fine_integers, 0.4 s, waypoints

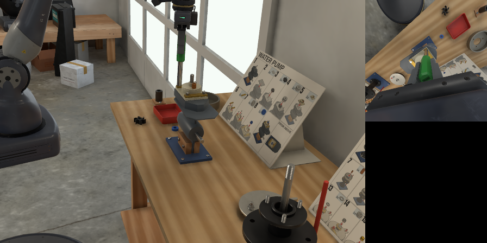R 550 -123 343, -1 0 -100, 52 85 -1, 25. Base. Camera -101 -1210 700, 47 77 -43, 86 -51 4
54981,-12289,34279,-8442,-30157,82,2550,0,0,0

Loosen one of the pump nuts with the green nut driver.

55002,-12180,35121,-13641,-28190,41,0,10,-15,0
